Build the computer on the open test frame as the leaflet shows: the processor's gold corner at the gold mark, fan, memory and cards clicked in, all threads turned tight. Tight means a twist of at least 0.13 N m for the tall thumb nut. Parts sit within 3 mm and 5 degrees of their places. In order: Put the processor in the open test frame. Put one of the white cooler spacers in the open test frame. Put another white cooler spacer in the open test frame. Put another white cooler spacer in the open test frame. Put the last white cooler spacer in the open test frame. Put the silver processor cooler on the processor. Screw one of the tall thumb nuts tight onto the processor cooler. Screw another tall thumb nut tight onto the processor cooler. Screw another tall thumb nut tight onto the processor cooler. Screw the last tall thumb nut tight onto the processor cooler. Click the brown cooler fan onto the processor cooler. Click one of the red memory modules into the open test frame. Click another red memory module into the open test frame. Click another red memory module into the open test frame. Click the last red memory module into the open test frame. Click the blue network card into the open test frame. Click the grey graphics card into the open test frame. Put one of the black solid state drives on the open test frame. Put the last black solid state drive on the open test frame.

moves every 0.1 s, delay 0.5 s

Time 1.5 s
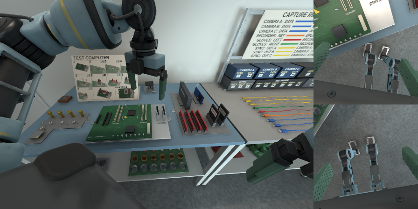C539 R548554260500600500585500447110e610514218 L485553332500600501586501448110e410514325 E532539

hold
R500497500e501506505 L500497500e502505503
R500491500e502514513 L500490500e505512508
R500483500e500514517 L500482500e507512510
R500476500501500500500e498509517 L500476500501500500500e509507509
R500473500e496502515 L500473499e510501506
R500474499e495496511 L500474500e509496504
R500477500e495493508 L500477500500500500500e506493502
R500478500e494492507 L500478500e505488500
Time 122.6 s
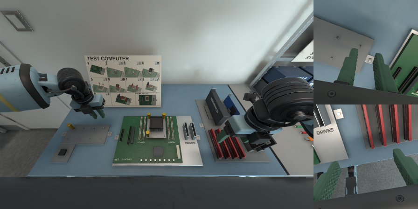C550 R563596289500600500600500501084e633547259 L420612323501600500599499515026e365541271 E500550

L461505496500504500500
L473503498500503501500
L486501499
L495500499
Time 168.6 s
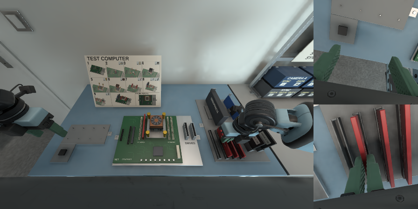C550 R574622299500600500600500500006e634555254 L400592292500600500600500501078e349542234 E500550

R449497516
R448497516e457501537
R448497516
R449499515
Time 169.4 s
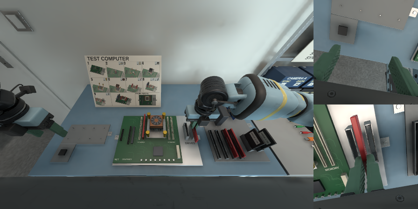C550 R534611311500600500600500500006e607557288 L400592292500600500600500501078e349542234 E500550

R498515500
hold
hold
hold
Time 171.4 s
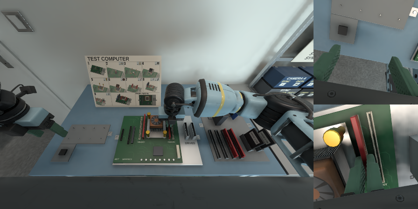C550 R510624319500600500600500500006e585564299 L400592292500600500600500501078e349542235 E500550

R501502500
R500500500500500500500
R500498500
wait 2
R500500500
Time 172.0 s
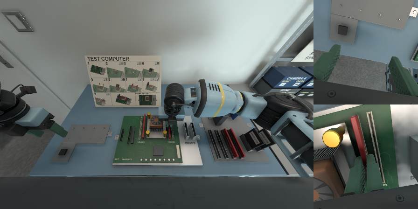C550 R511624319499600500600501500006e585564299 L400592292500600500600500501078e349542234 E500550

hold
hold
hold
R500500500500500500510
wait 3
R500495500
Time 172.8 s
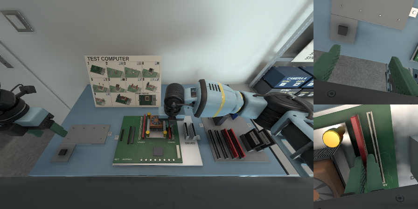C550 R510624319499600500600501500006e585564299 L400592292500600500600500501078e349542234 E500550

R501481499
R507469497
R520465492
R534470486
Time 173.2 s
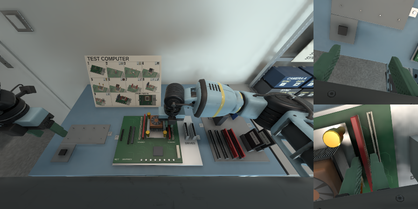C550 R510624319499600500600501500016e585564299 L400592292500600500600500501078e349542234 E500550

R544480481
R549491479
R550498478
R550501478499500499500
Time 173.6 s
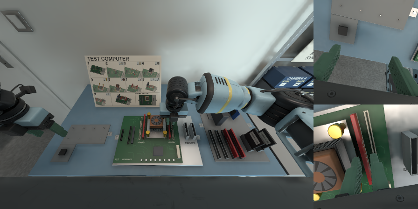C550 R513615318499600500600501500016e586561299 L400592292500600500600500501078e349542234 E500550

R550502478
R550502478
R550502478
R550502478
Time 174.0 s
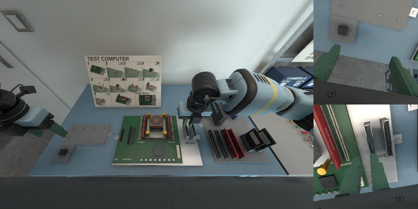C550 R532607310499600501600501500016e603556291 L400592292500600500600500501078e349542234 E500550

R550502478
R545502480
R536501484
R523501490
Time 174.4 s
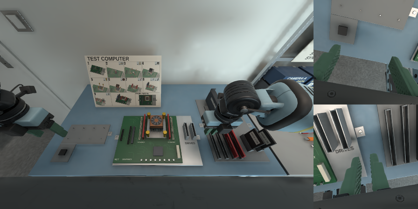C550 R553608300500600500600500500016e622555274 L400592292500600500600500501078e349542234 E500550

R511500496
hold
hold
R504511508500500500504
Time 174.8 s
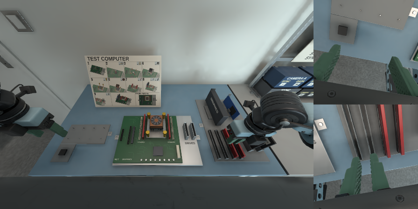C550 R573608291500600500600500500016e636551251 L400592292500600500600500501078e349542234 E500550

R509524517
R511533522
R511535521e496507511
R507531514
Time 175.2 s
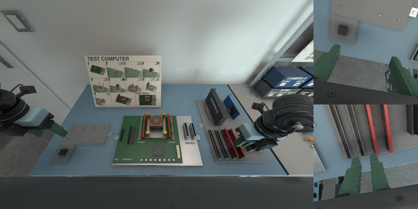C550 R578608289500600500600500500016e639549243 L400592292500600500600500501078e349542234 E500550

R503524505
R501514500
hold
hold
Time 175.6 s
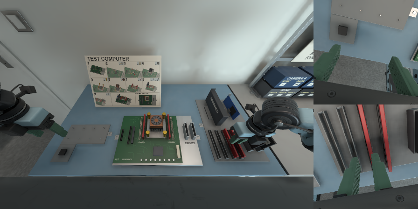C550 R581619296500600499600500500020e638551245 L400592292500600500600500501078e349542234 E500550

hold
R500500500500501500480
hold
R500500500500500500500
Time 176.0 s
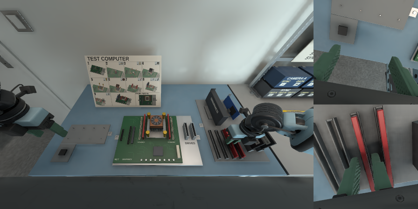C550 R583628299500600500600500500020e637554248 L400592292500600500600500501078e349542234 E500550

hold
hold
hold
R498486501
R494472501
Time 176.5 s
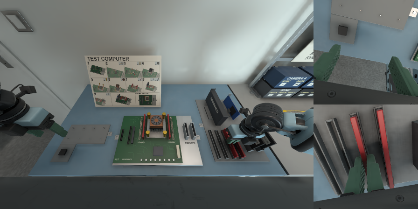C550 R583628299500600500600500499006e637554248 L400592292500600500600500501078e349542234 E500550

R480465504
R465467506
R454474509
R448482510e476503548
R446487510e469504551
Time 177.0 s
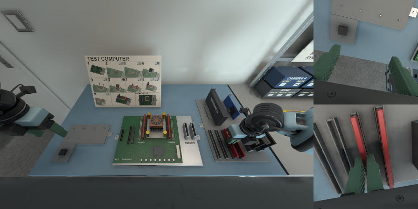C550 R583626299500600500600500500006e637553247 L400592292500600500600500501078e349542234 E500550

R446489510e466503549
R446490509e462503546
R446490509e458501543
R446490510
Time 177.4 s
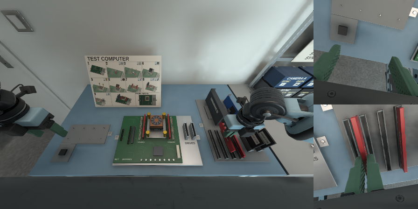C550 R569612301500600500600500500006e633553258 L400592292500600500600500501078e349542234 E500550

R446490510
R446490510
R446489510
R445490510
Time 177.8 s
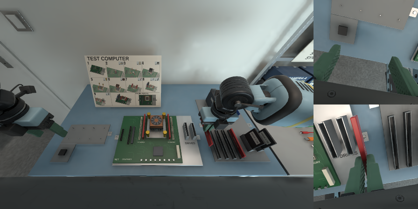C550 R546607305500600500600500500006e618554279 L400592292500600500600500501078e349542234 E500550

R445493509
R446496509
R446500510
R447508510
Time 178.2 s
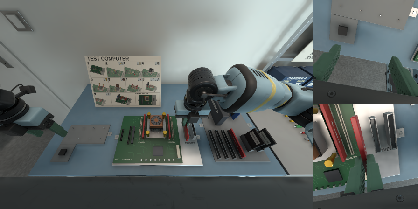C550 R526603309500600500600500500006e598554295 L400592292500600500600500501078e349542234 E500550

R450517509
R459530508
R469539507
R484539504
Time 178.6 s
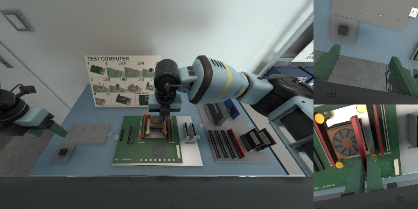C550 R499599314500600499600500500006e574553304 L400592292500600500600500501078e349542234 E500550

R495530502
R500517501
R501506500
R501501500
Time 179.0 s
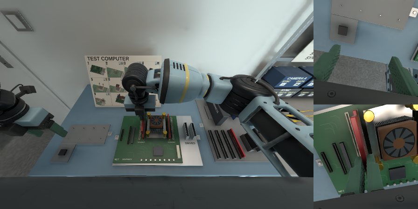C550 R478606318500600500600500500006e553555305 L400592292500600500600500501078e349542234 E500550

hold
hold
hold
R500504500
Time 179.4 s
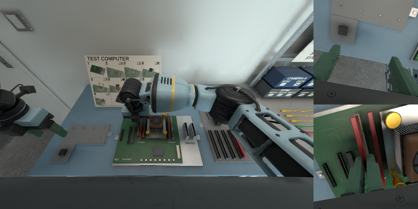C550 R473619318500600500600500500006e548561303 L400592292500600500600500501078e349542234 E500550

R500507500
R500507500
R500505500
R500505500
R500505500
R500506500
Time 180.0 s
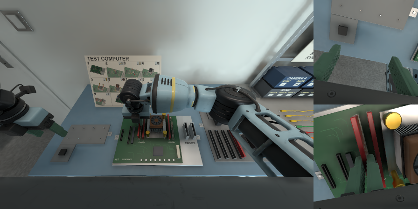C550 R473619319500600500600500500006e549562303 L400592292500600500600500501078e349542234 E500550

R501507500
R501509499
R501511499499500500500
R501512499
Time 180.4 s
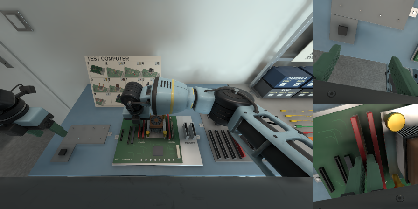C550 R473622319500600500600500500006e549563303 L400592292500600500600500501078e349542234 E500550

R501512499
hold
hold
R500506500
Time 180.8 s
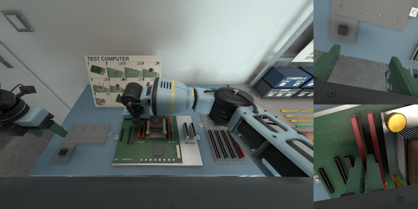C550 R473623319499600500600501500006e549564303 L400592292500600500600500501078e349542234 E500550

R500503500500500499500
R500500500
R499498500
hold
hold
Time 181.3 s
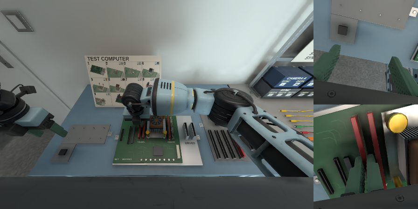C550 R473624319499600500600501500006e549564303 L400592292500600500600500501078e349542235 E500550

R500500500
hold
hold
hold
R500500500500500500510
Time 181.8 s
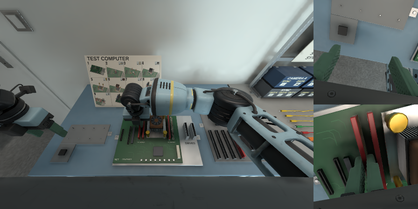C550 R473624318500600500600500500006e548564303 L400592292500600500600500501078e349542234 E500550

R500500500500500500507
hold
hold
hold
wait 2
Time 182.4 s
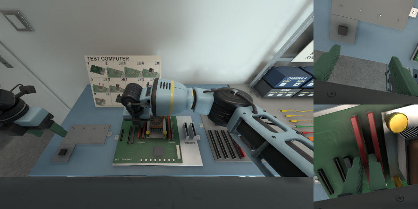C550 R473624318500600500600500500011e548564303 L400592292500600500600500501078e349542234 E500550

R500499500
R500494500
R500489500
R500488500
R499490500
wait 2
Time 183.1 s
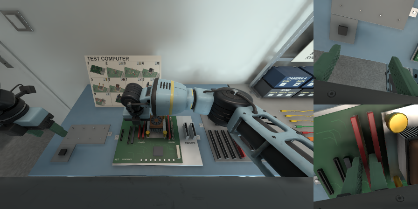C550 R473624318500600500600500500013e548564303 L400592292500600500600500501078e349542234 E500550

R500500500
hold
R501498500500500500513
R504486499
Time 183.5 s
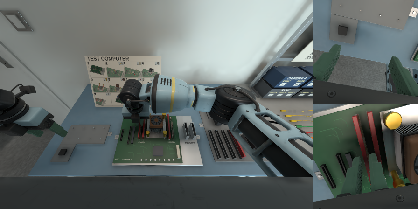C550 R473619319500600500600500500013e548561303 L400592292500600500600500501078e349542234 E500550

R510474497
R525470494
R540473490
R550482488
R553490486
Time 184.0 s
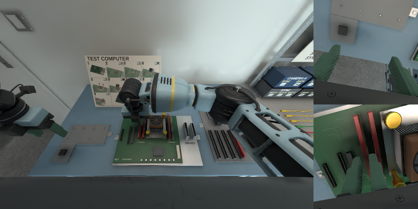C550 R473618318500600500600500500017e548561303 L400592292500600500600500501078e349542234 E500550

R555498485
R555501485
R556503486
R556503486
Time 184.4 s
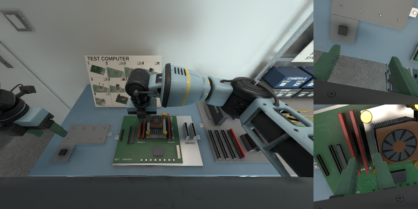C550 R483607316500600500600500500026e559556305 L400592292500600500600500501078e349542234 E500550

R556504485
R555503485
R555503486
R555503486
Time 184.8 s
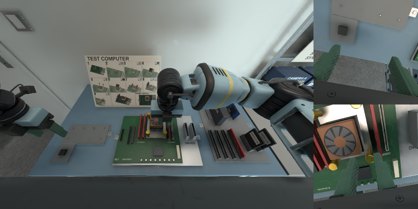C550 R506604310500600500600500500026e583555301 L400592292500600500600500501078e349542234 E500550

R555504485
R555503485
R555503486
R554503486
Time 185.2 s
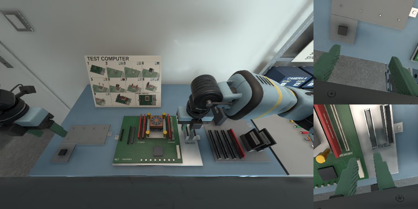C550 R530606304500600500600500500026e606555290 L400592292500600500600500501078e349542234 E500550

R554503486
R552502487
R543502488
R530501492
